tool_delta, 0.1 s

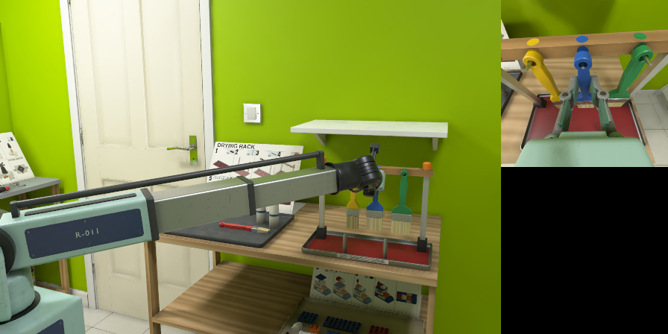R 379 324 1302, 37 38 85, 91 1 -40, 20. Base. Camera 1337, 0 19 98, 100 2 0

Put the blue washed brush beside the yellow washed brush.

R503500509500500500488 B500500500
